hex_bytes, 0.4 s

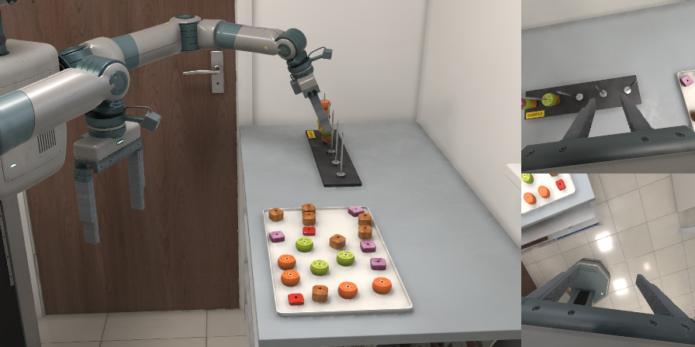R -260 569 1068, 0 100 0, -41 0 -91, 128. L 189 671 1846, 41 91 3, 6 1 -100, 56. Base. Camera 1644, 0 41 91, 100 0 0

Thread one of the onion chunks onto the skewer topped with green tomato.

8008008008008008000007F0C998788197FF7EF9E9800800800
